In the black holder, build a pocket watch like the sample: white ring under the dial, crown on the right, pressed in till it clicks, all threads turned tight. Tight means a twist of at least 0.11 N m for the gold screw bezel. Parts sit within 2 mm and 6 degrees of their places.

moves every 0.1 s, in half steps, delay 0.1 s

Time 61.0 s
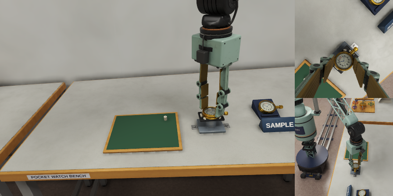C528 R545599410500600500555500417057e474454337

R500504500
hold
hold
R500504500500528500500
R500504500500556500500
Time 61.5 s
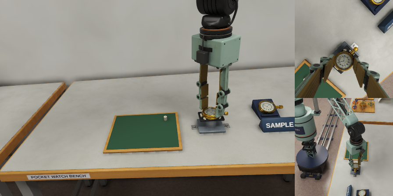C528 R545599410500600500554500416057e474454337

R500504500500574500500
R500504500500582500500
R500504500500584500500
R500504500500584500500
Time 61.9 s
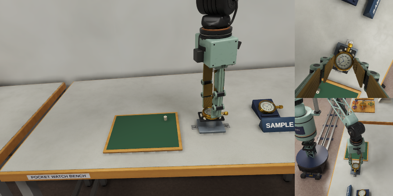C528 R545599410500600500502500400057e474454338

R498504501500586500500
R498504501500586500500
R500504500501586502500
R500504500501584502500
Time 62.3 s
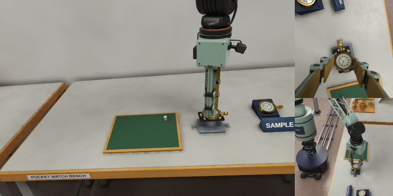C528 R545599410500600500445500417057e474454338

R500504500500586500500
R500504500498586501500
R501502502500586500500
R501502502500586500500
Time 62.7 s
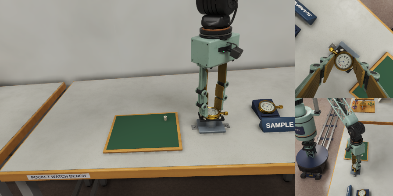C528 R545599410500600500407500464057e474454338

R500502500500586500500
R501502502500584500500
R501502502500584500500
R501502502500586500500
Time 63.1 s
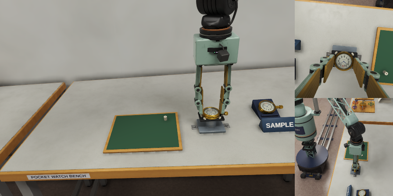C528 R545599410500600500403500524057e474455338

R501502502500584500500
R501502502502584499500
R503502500500584500500
R503502500500584500500
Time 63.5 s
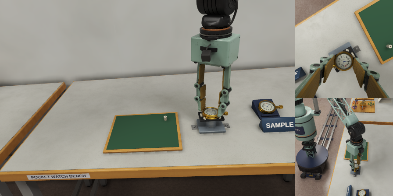C528 R545599411500600500435500576057e474455338

R503502500500586500500
R501502502502586499500
R501502502500584500500
R503502500500584500500
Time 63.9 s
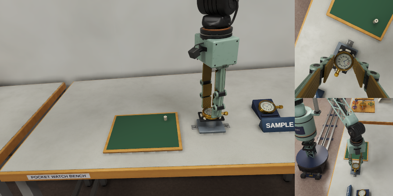C528 R545599411500600500491500600057e474455338

R503502500500586500500
R502502499500584497500
R502502499499584498500
R502502499500584500500
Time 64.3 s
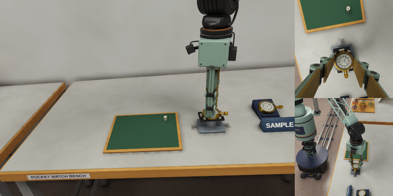C528 R545599411500600500549500587057e474454338

R502502499500584500500
R500502500500584500500
R501502502500584500500
R500502500500584500500
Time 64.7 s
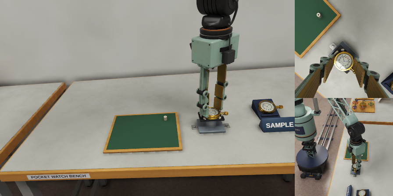C528 R545599410500600500591500542057e474455338

R500502500500584500500
R500502500500584500500
R500502500500584500500
R500502500500576500500
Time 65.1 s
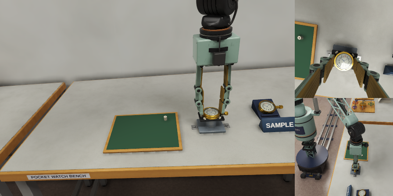C528 R545599410500600500598500482057e474455338

R500502500500564500510
R500502500500540500509
R500502500500516500500
hold
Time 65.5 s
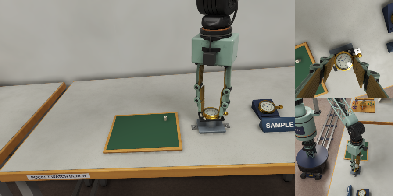C528 R545599410500600500584500446061e474455338

R500500500500496500500
R500500500500470500500
R500500500500438500500
R500500500500420500500
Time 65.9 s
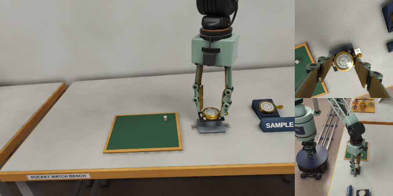C528 R545599410500600500591500458067e474455338

R500498500500416500500
R500500500500416500500
R500500500500414500500
R500500500500416500500
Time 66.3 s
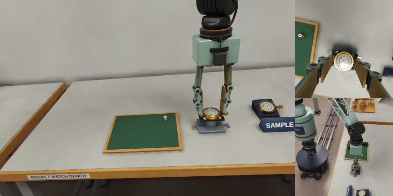C528 R545599410500600500598500518066e474455338

R500500500500416500500
R500500500500416500500
R500500500500416500500
R500500500500416500500
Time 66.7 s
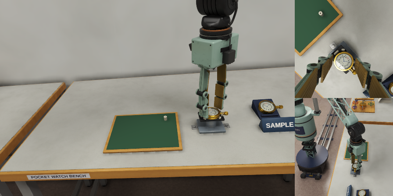C528 R545599410500600500570500571066e474454338

R500500500500416500500
R500500500500416500500
R500500500500418500500
R500500500498418501500
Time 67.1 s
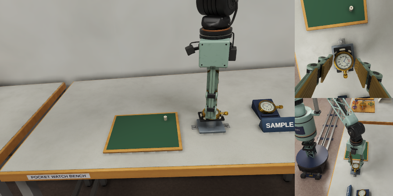C528 R545599410500600500516500599066e474454337

R501500502498416501500
R501500502500416500500
R500500500500416500500
R500500500500416500500
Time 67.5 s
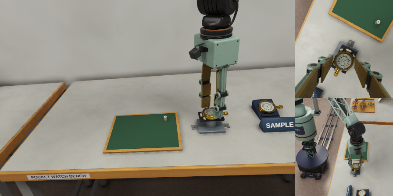C528 R545599411500600500457500590066e474455338

R498500501500416500500
R500500500500416500500
R500500500500416500500
R500502500501416502500
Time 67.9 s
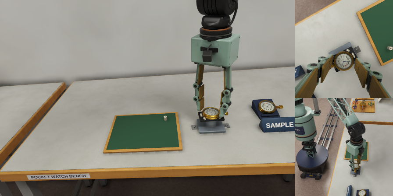C528 R545599411500600500413500549066e474455338

R500500500501416502500
R500500500500418500500
R500500500500418500500
R500500500500416500500
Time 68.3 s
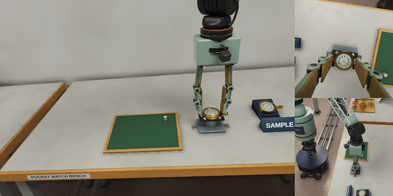C528 R545599411500600500400500490066e474455338

R500500500502416499500
R498500501502416499500
R500500500500428500500
R500500500500444500500
